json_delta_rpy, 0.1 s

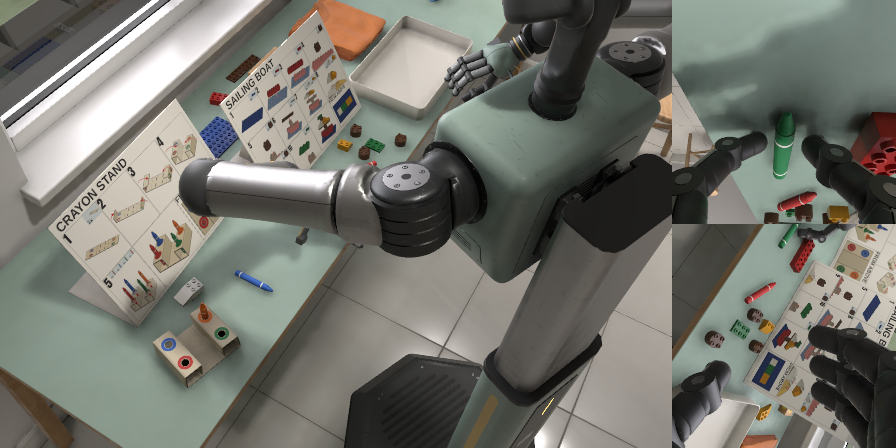R 458 -303 263, 34 69 -64, 14 64 76, 56, tips 0 -48 145, 23 26 146, 0 26 147, -23 27 147. L 470 61 21, 14 -44 -88, 94 34 -2, 24, tips 0 22 145, 23 -101 131, 0 -20 147, -23 -103 129. Base. Camera -328 697 1336, 47 -39 -79, -60 -80 3

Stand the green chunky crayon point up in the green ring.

{"right": {"grip": 0.44}, "left": {"position": {"x": 0.0, "y": -0.1, "z": -2.7}}}
